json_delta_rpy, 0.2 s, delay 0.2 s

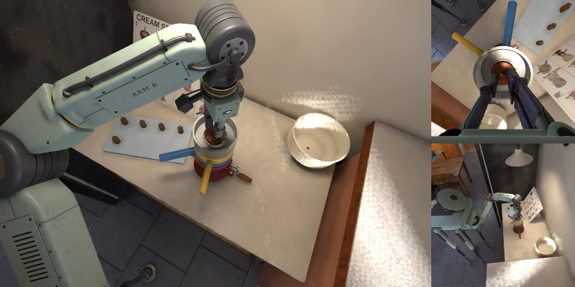R 689 106 268, 0 0 -100, 54 84 0, 20. Base. Camera 473 -26 690, 38 23 -90, 58 -81 4

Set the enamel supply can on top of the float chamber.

{"arm": {"position": {"x": 31.1, "y": -30.0, "z": 0.3}, "rotation": {"roll": -0.1, "pitch": 0.0, "yaw": 9.3}}}
